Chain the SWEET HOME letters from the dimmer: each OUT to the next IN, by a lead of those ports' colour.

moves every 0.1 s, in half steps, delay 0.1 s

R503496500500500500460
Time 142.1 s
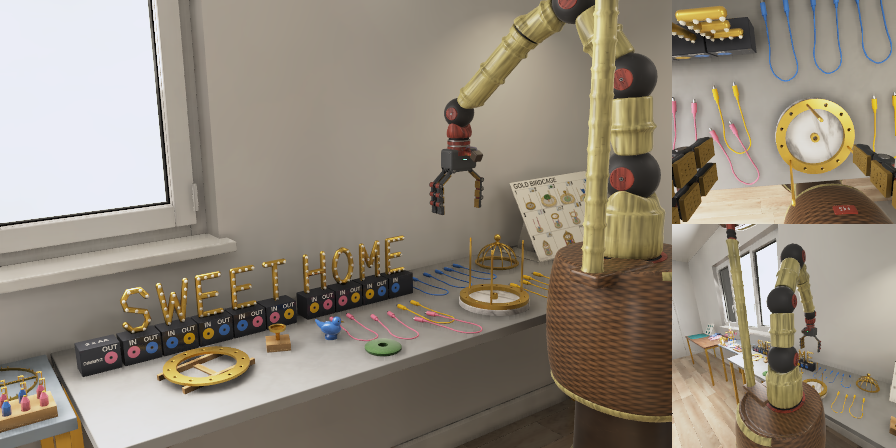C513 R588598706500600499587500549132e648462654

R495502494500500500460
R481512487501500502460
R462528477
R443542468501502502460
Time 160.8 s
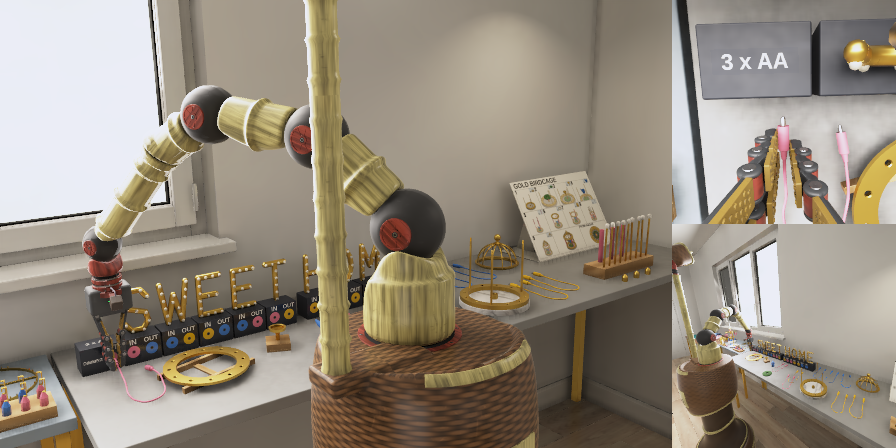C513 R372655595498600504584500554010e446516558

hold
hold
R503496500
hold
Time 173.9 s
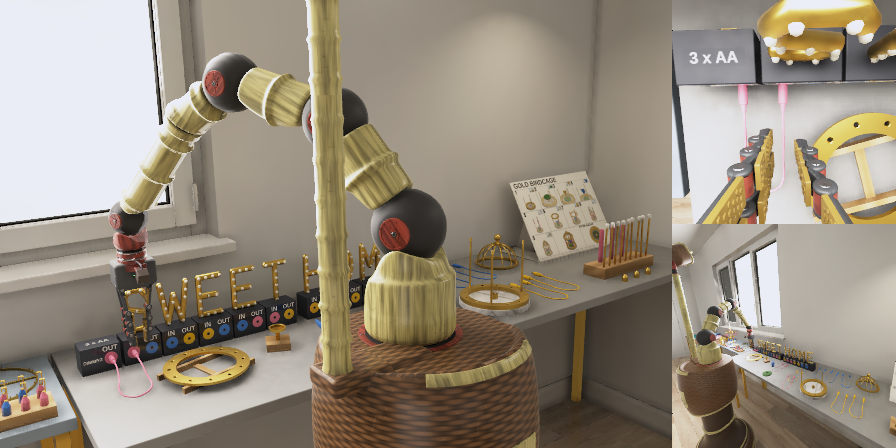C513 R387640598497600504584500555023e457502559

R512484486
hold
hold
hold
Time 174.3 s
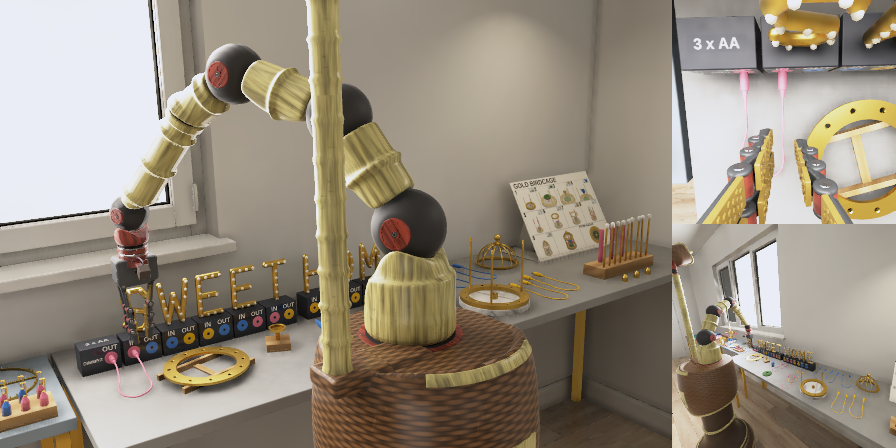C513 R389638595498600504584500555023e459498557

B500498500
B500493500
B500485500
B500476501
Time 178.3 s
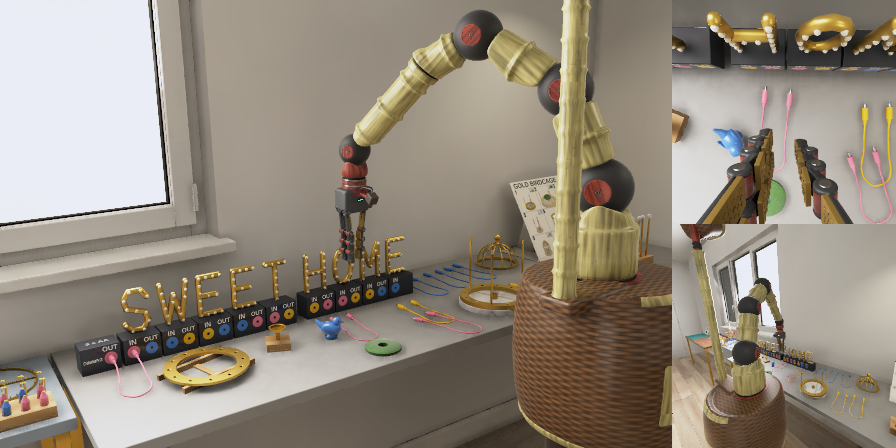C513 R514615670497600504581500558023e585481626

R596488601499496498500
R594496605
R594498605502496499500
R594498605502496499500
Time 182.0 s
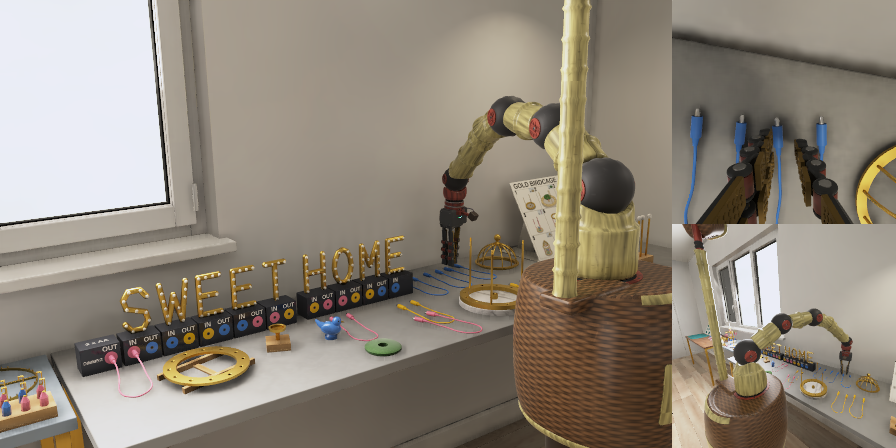C513 R596656783496600504571500570023e620531694

R497528482
R498524491502498499500
R500514497
hold
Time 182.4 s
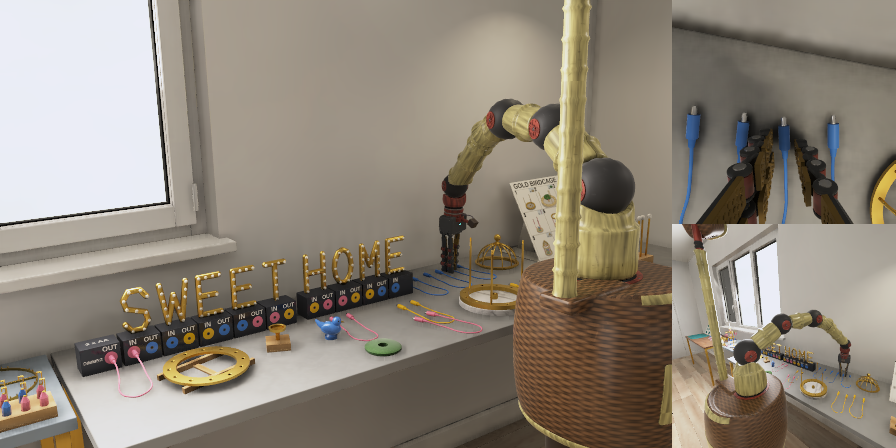C513 R595661781496600504571500571023e620533694

R500500497
R500500497500500500477
hold
hold
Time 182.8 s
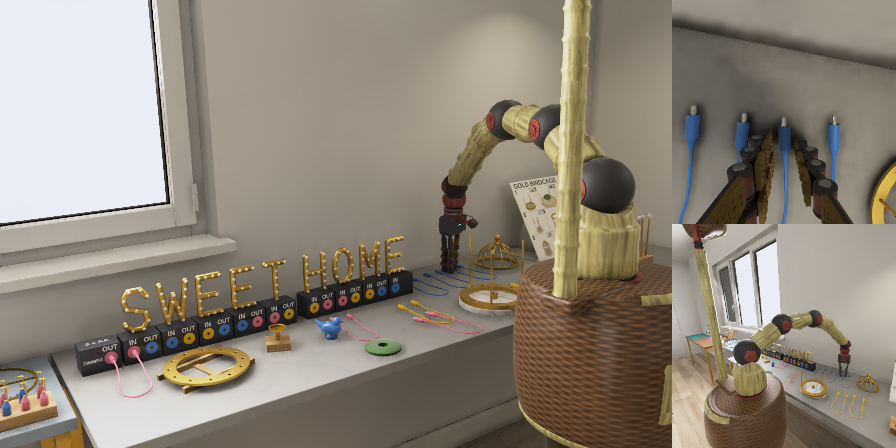C513 R595661781496600503570500571022e619533694

hold
hold
hold
hold
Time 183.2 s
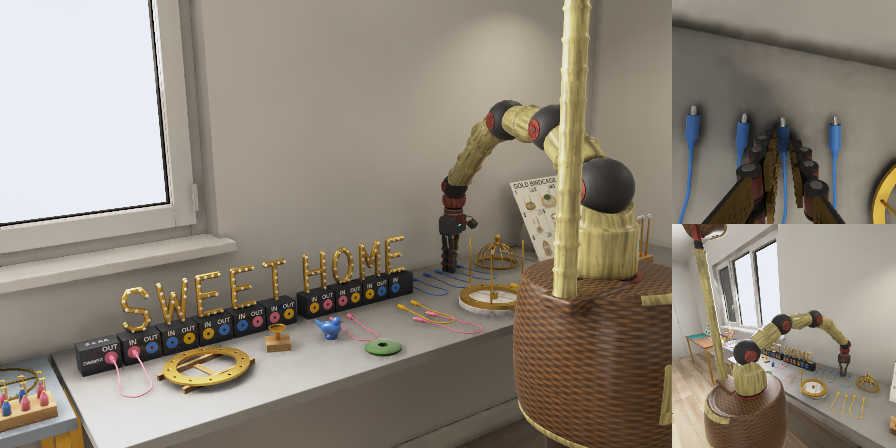C513 R595662781496600503571500571011e619534694

R500498497
hold
hold
R500486497
R500472497
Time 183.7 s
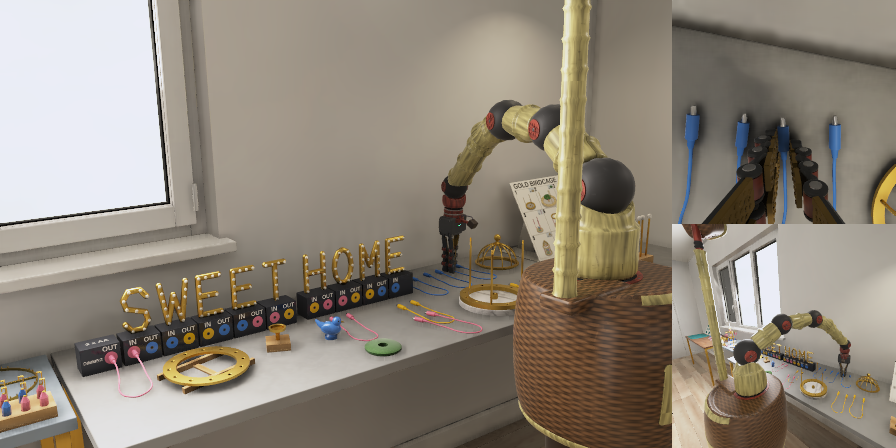C513 R595662781496600504571500571010e619533694

R502442499
R502416499500502500500
R505388504500506500500
R511374504499510498500
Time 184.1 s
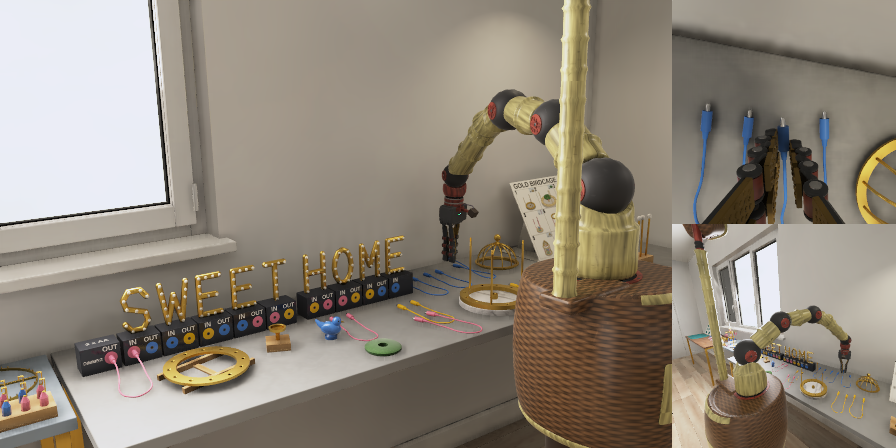C513 R595650781496600504571500570010e620526692

R517364510499514498500
R521362512500516500500
R522364513498518501500
R521364512498518501500
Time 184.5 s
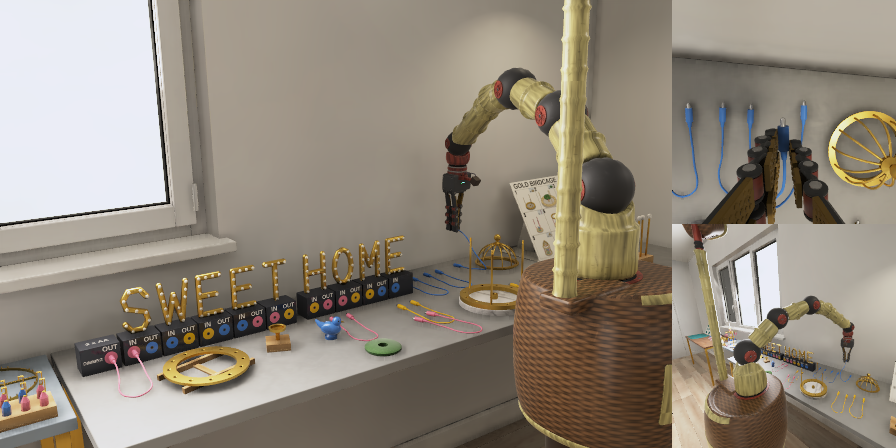C513 R599623784497600505578500563010e623513687

R517364510499514498500
R513364508499510498500
R508362504499508498500
R504364499
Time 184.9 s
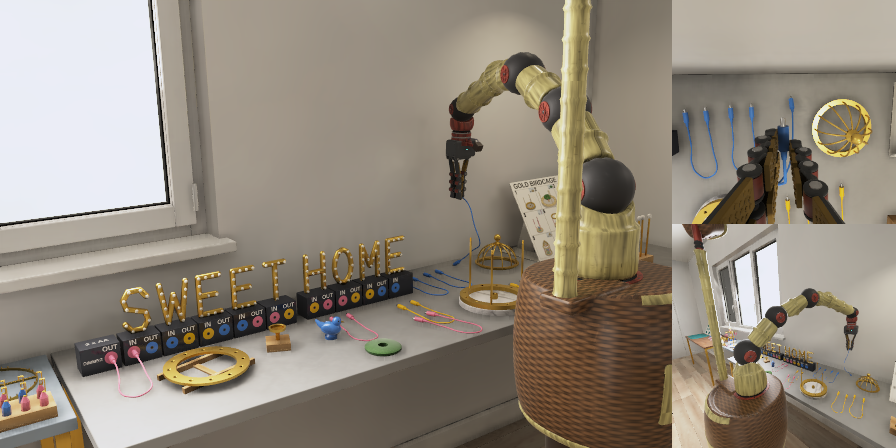C513 R602596786497600504583500556010e626503683

R499364496
R494366492
R486372485
R479384476
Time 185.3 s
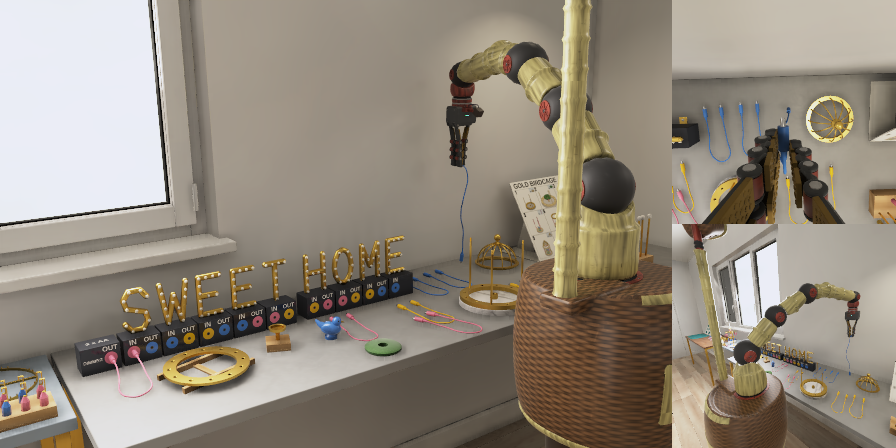C513 R602569785497600504584500555010e627497680

R470408467
R464434459
R454464449
R447484443
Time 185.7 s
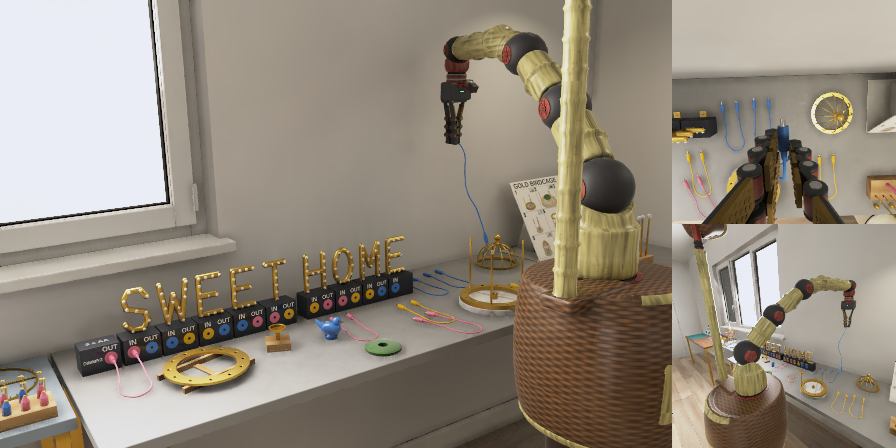C513 R596553779498600504584500555010e625491675

R439494433
R432494426
R423494415
R416494408
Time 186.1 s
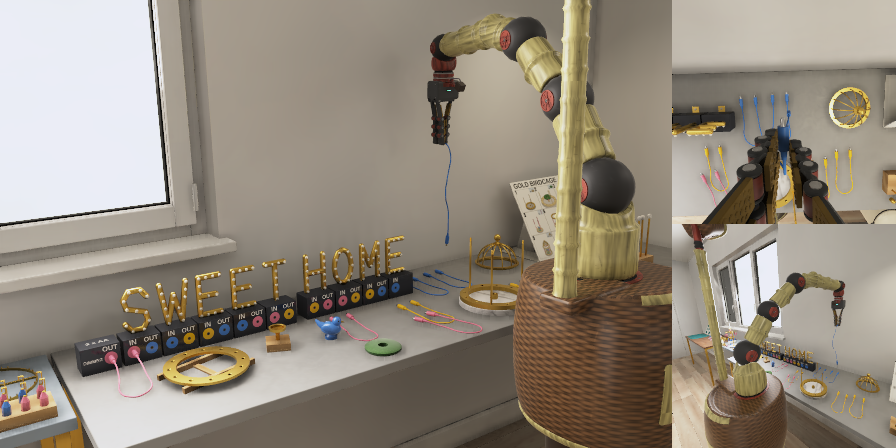C513 R583552766498600504584499555010e621482665

R408496401
R404496399
R406498398
R411498402
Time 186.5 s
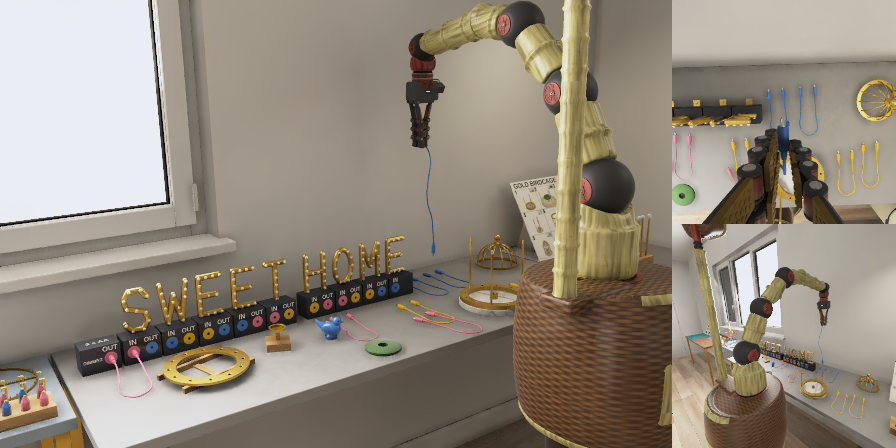C513 R564552746498600505584499555010e615475652

R418496411
R427496420
R437496430500500503500
R445498437
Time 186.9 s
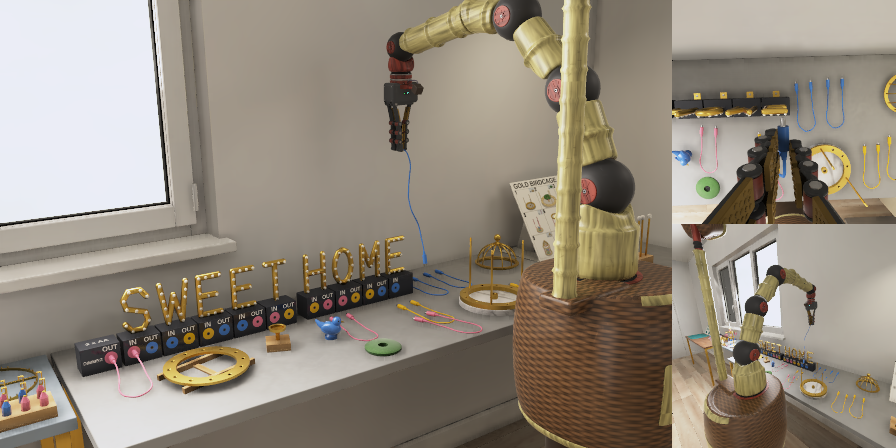C513 R547552728498600505584499554010e611471642

R453496448
R461496455
R468498464
R476496471
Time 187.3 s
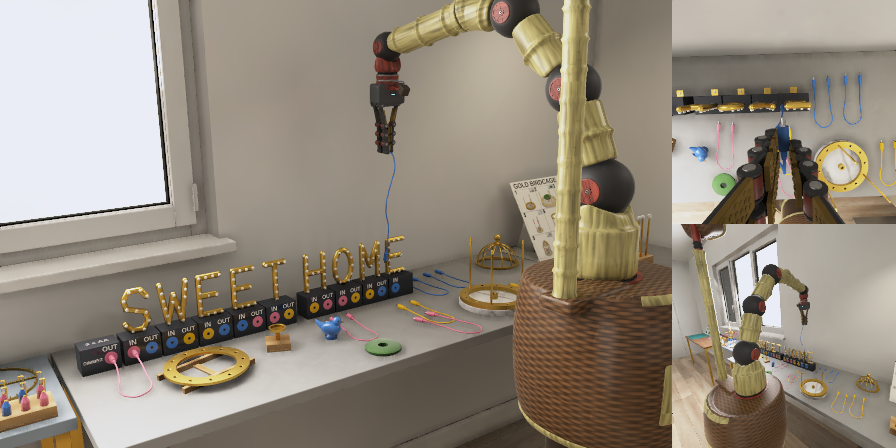C513 R537552718498600505584499554010e608469636

R486496481
R493496488
hold
hold
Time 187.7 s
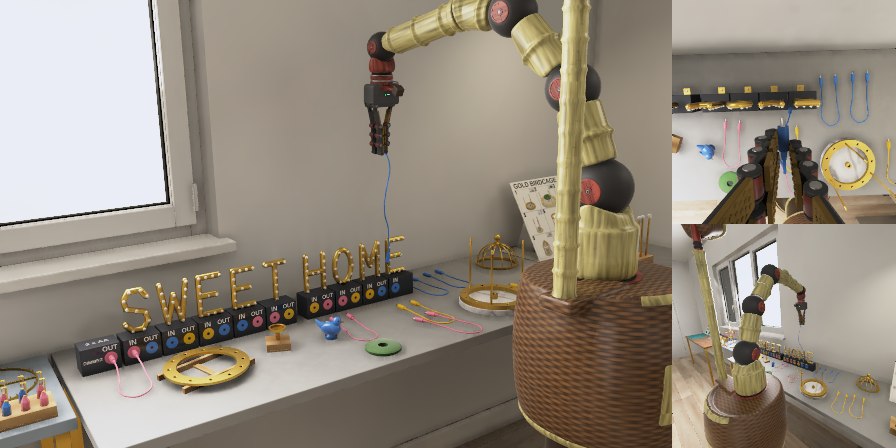C513 R534552714497600504584500554010e606469635

hold
hold
hold
R507494500
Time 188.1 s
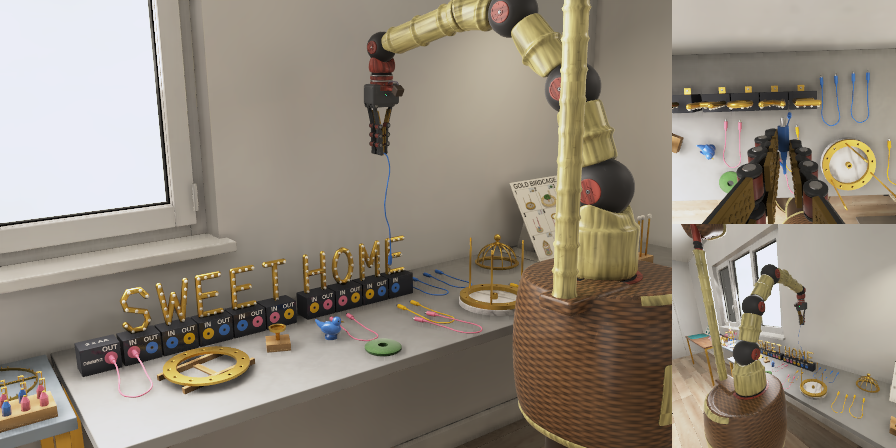C513 R534552714497600504584500554010e606469635

hold
hold
hold
hold
